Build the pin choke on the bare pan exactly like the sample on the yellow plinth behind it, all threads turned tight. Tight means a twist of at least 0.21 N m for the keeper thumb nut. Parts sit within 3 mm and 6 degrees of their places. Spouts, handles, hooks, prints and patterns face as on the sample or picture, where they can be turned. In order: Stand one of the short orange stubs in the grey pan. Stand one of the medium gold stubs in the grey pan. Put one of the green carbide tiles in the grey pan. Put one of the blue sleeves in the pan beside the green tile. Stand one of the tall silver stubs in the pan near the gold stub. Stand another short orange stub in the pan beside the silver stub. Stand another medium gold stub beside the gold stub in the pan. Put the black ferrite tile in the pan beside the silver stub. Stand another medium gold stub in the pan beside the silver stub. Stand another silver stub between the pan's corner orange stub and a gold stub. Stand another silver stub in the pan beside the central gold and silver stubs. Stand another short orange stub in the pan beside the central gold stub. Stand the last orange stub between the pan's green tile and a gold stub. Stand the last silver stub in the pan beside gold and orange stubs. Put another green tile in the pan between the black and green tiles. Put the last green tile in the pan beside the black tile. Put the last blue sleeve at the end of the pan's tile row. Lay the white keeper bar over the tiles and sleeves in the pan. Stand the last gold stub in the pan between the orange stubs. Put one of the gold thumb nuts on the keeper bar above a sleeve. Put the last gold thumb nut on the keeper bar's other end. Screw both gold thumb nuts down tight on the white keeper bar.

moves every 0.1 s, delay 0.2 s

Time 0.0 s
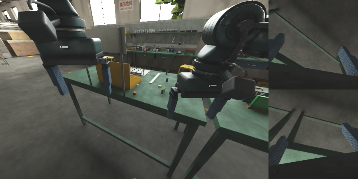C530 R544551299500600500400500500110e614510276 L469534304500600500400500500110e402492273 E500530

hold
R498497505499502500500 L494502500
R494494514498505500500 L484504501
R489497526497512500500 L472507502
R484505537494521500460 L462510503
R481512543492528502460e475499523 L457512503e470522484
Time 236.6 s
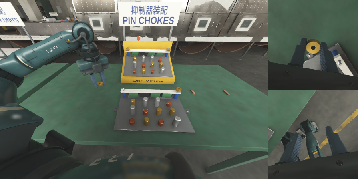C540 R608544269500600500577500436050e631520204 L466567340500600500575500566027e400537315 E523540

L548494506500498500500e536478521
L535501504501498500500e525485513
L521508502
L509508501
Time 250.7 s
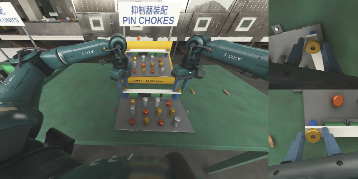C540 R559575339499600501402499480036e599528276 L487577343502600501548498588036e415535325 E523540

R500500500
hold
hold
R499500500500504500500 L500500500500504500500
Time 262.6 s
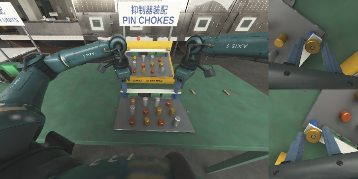C540 R558576339499600501426500433036e593510273 L487578343502600501464500593036e416540326 E523540

R501500499500459499500 L500500500499462500500
R501500500500449499500 L500500500499453500500
R500500500500446500500 L500500500499450500500
R500500500500446500500 L500500500499449500500
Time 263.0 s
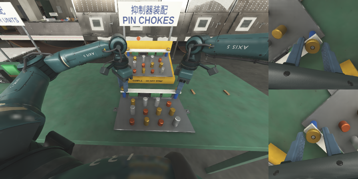C540 R559576339499600501469501405036e595512273 L487578343501600501425500567036e416540326 E523540

R500500500500446499500e502505501 L500500500500449500500e500496500
R500500500500446499500 L500500500500449500500
R499500500500447499500 L500500499499449499500
R500501500500446500500 L500500500499449499500
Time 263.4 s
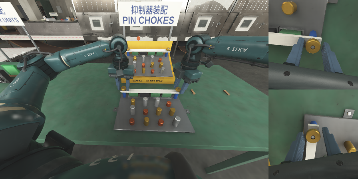C540 R559576339499600501548501412036e596515274 L487578343501600501400501496036e416539326 E523540

R500500500500446500500 L500500500499449500500
R500500500501446500500 L500500500500449500500
R500500500501446500500 L500500500500450500500e499494499
R500501500500446499500 L500500500499449500500
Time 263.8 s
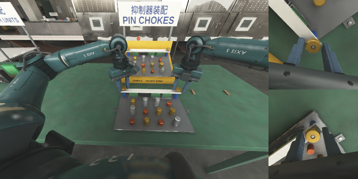C540 R559576339499600501597501475036e598519274 L487578343501600500431501427036e416539326 E523540

R499500500500446499500 L500500500499449500500
R499500500500445500500 L500500500499449500500
R500500500500446500500 L500500500500449500500
R500500500500446499500 L500500500500449500500
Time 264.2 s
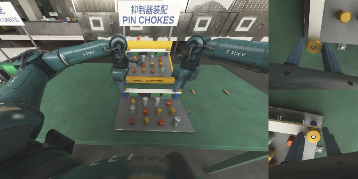C540 R559576339499600501584501554036e599522274 L487577343501600499502499400036e416537326 E523540

R500500500500446499500e500502501 L500500500500450500500
R500500500500446500500 L500500500499449500500
R500500500500446500500 L500500500499449499500
R500500500500446500500 L500500500500449500500
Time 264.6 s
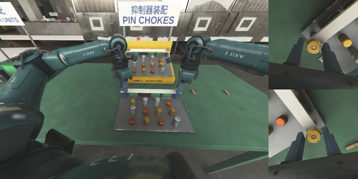C540 R559576339499600501518499598036e599524275 L487578343501600500571499430036e416537326 E523540

R499500500500446500500 L501500500500449500500
R500500500500446500500 L501500500499449500500e498496499
R500500500501446499500 L500500500499449500500
R500500500501446499500 L500499500500450500500
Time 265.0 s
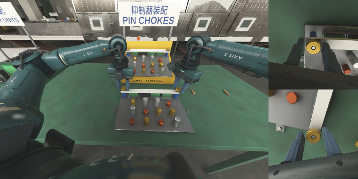C540 R559576339498600500440499580036e599526275 L488578343502600500600498500036e415536326 E523540

R500500500500446500500 L500500500500449500500
R500501500499447500500 L500500500499449500500
R500500500500448499500e499500501 L500500500499451500500
R500500500501464499500 L500500500500467500500
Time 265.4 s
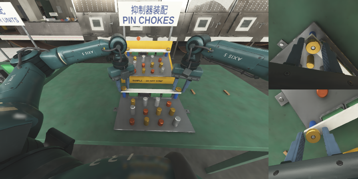C540 R559576339498600500401498512036e599528276 L488577343502600500572498569036e415535325 E523540

R500500500500486500500 L500500500500488500500
hold
R500500500500500500464 L500500500500500500464
hold
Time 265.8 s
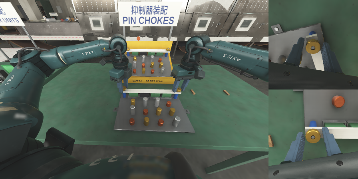C540 R559576339499600500402499479036e599528276 L488578343502600500548499588036e415535325 E523540

hold
hold
R499500500500502500500 L500500500500501500500
R499500500500519500500 L500500500500518500500
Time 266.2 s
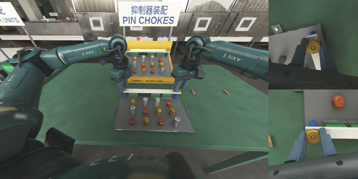C540 R559576339499600500402499479027e600528276 L488578343501600501548499588026e415535325 E523540

R499500500500540501500 L500500500500541500500e498498499
R499500500500551501500 L500500500501552500500
R499500500500553501500 L500500500501554500500
R500500500500553501500 L500500500501554500500
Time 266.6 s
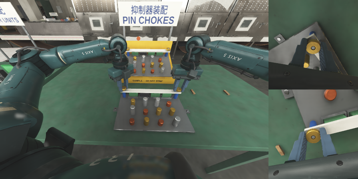C540 R559576339499600501404499529027e599528275 L487577343502600500585499553025e415534325 E523540

R500500500500555501500e500494499 L500500500501555500500
R500500500500554501500 L500500500501555500500
R500500500500554501500 L499500500501555499500
R500500500500554501500 L499500500501555499500
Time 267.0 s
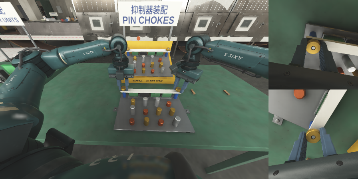C540 R559576339499600501456499590027e599526275 L488578343501600500596499473025e416536326 E523540

R500500500500554500500 L499500500501554500500
R500500500500554500500 L499500500501555500500e501498500
R500500500500553500500 L499500500501555500500
R500500499500554501500e499492499 L499500500501555500500
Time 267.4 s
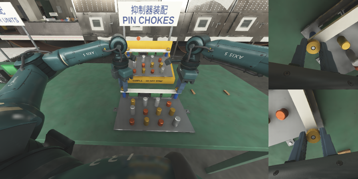C540 R559576339499600501535500594027e599524275 L488578342502600499545499411025e416537326 E523540

R500500499500554501500 L499500500501554500500
R500500499500554500500 L499500500501555500500
R500500499499554500500 L499500501501555501500
R500500499499554501500 L499500501502555500500
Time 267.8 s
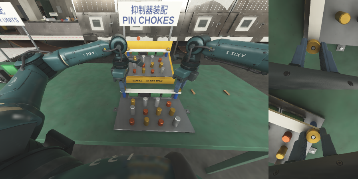C540 R559576339499600502592500539027e599521274 L488578342501600499464499407025e416538326 E523540

R500500499500554501500 L499500501502554500500e498498499
R500500499500554500500 L499500501502554500500
R500500500499554500500e496491499 L499500501501554500500
R501500500499555501500 L499500501501556500500
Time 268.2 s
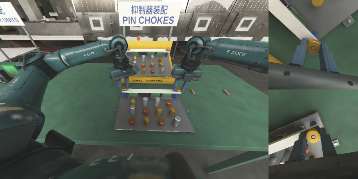C540 R559576339499600502591502459026e598519274 L488578342501600500407501463025e416538326 E523540

R501500500500554501500 L499500501501555500500
R501500500500554500500 L499500501501554500500
R501500500500554500500 L499500501502554500500
R502500500500554501500 L500500501502555500500
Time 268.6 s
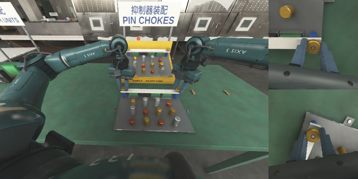C540 R558576339500600501532501405025e597516274 L488578342501600500410501544025e417540326 E523540

R502500500500554501500e496490498 L500500501501554500500
R502500499499554500500 L500500501501536500500
R502500499499552500500 L500500501501514500500
R502500499499536500500
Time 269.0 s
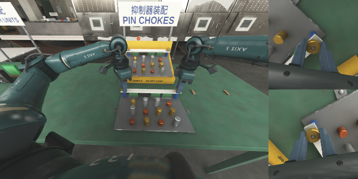C540 R558576339499600501452501412025e595512273 L488578342501600500462500592025e417541326 E523540

hold
hold
R502499499499500500500
R500500500500500500500
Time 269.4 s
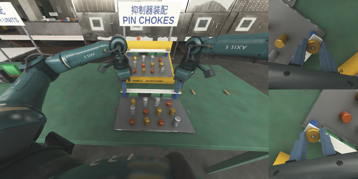C540 R558576339499600501427500432025e594510273 L488578342501600500464500593025e417541326 E523540

hold
hold
hold
R500500500500500500511 L500500501501499500511
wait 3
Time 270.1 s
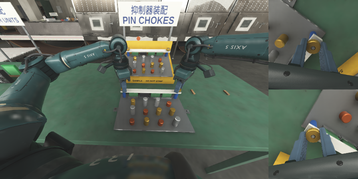C540 R558576339499600501427500432035e593511273 L487578343501600501464500593031e416541326 E523540

R500500500500499500500
R501500499500485500500 L500500500500487500500
R501500499499464500500 L500500500499466500500
R501500499499450500500 L500500500499453500500
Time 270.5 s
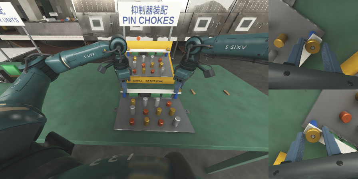C540 R558576339499600501429500429036e594511273 L487578343501600501461499592036e416541326 E523540

R500500500500447500500 L500500500500450500500
R500500500500446500500 L500500500500449500500
R500500500500447499500 L500500500500449499500
R500500500500446499500e501504501 L500500500499449499500e499496499
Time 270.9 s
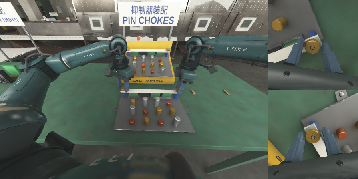C540 R559576339499600500505500400036e596515274 L487578343500600501407500537036e417541326 E523540

R500500500500446500500 L500500500499449500500
R500500500500446500500 L500500500499449500500
R500500500500446500500 L500500499500450500500
R500500500500446500500 L500500499500450500500
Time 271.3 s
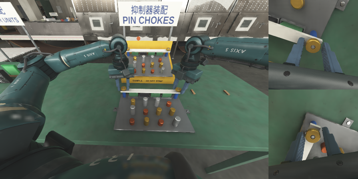C540 R559576339500600500570501428036e597517274 L487578343500600500404501470036e417539326 E523540

R500500500500447499500 L500500500499450500500
R500500500500447499500 L500500500499449500500
R499500500500446500500 L500500500500449500500e498496499
R500500500500446500500 L500500500500450500500
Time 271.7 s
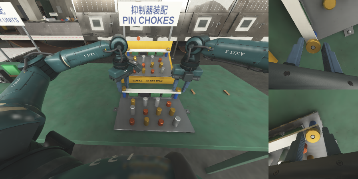C540 R559576339500600501600500502036e598521274 L487578343500600500452500412036e417539326 E523540

R500500500500446500500 L500500500500449500500
R500500500500447500500 L500500500500449499500
R499500500500445499500 L500500500500449499500
R500500500500446499500 L500500500499450500500
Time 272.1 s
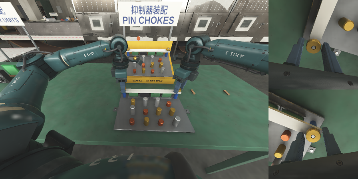C540 R559576339499600501559499581036e599523275 L487578342501600500536500407036e416538326 E523540

R499500500500447500500 L500500500499450500500e498496499
R500501500500447500500 L500500500500449500500
R500500500500446499500e500500500 L500500500500449500500
R500500500500446499500 L500500500499450500500
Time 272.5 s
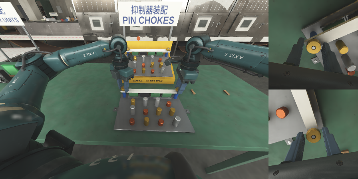C540 R559576339499600502491498600036e600526275 L487578343502600500586498450036e416537326 E523540

R500500500500446499500 L500500500499449500500
R500500500499447500500 L500500500500449500500
R500500500499446500500 L501500500500449500500
R500500500500446499500 L500500500500449500500
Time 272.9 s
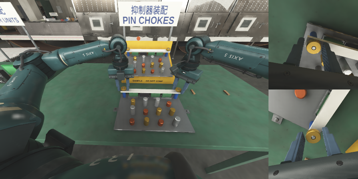C540 R559576339499600501421498562036e600527275 L487578343502600500597498524036e415537326 E523540

R500500500500446499500 L500500500499450500500e498496499
R500500500500460500500 L500500500499463500500
R500500500500483500500 L500500500500484500500
R500500500
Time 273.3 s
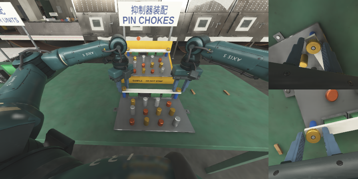C540 R559576339499600501402499482036e600529276 L488578343502600500551499586036e415536326 E523540

R499500500500500500464 L500500500500500500464
hold
hold
R499500500
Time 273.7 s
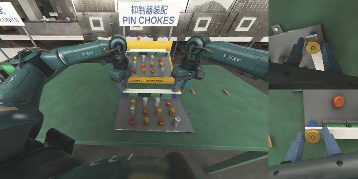C540 R559576339499600501402499479029e600529276 L488578343502600501548499588030e415536326 E523540

hold
R499500500500514500500 L500500500500514500500
R499500500500535500500 L500500500500536500500
R499500500500548501500 L500500500501549500500
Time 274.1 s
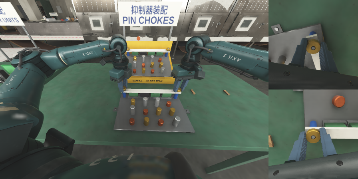C540 R559576339499600501402499482027e600528276 L488578343501600500551499586025e415536326 E523540

R499500500500552501500 L500500500501553500500
R500500500500552501500e500494499 L500500500501553500500
R500500500500552501500 L500500500501553500500
R500500500501552500500 L500500500501553500500
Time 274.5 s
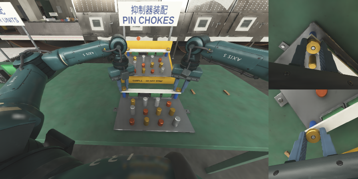C540 R559576339499600501414499551027e599527275 L488578343501600500595499530025e416537326 E523540

R500500500501553500500 L499500500501554500500e498499499
R500500500500553501500 L499500500501553500500
R500500500500553501500 L499500500500553500500
R500500500501553500500 L499500500500554500500
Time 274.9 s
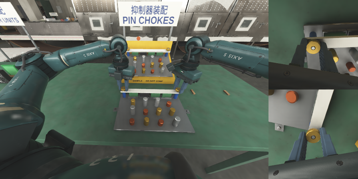C540 R559576339500600501476499597027e599525275 L488578343501600500588499452025e416537326 E523540

R500500500501552500500e500493498 L499500500501553500500
R500500499500552500500 L499500500501553500500
R500500499500553500500 L499500500501554500500
R500500499500552500500 L499500500501553500500
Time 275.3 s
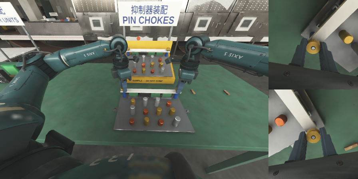C540 R559576339500600501561499579027e599523275 L488578342501600499515499401025e416539326 E523540

R500500499500552500500 L499500501501553500500e501498500
R500500499500553500500 L499500501501554500500
R500500499500553501500e499492498 L499500501501554500500
R500500500501553501500 L499500501502548500500
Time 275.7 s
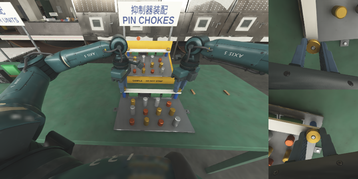C540 R559576339500600501598500521027e598521275 L488578342501600499447500415025e416539326 E523540

R500500500500552500500 L499500501502539500500
R500500500500547500500 L499500501501535500500
R500500500500491500500 L500500500500494500500
hold
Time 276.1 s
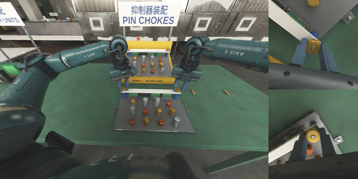C540 R559577339500600501584501446025e597518274 L487578343501600501406501465026e416540326 E523540

hold
hold
hold
R500500500500518500500 L500500500500500500513
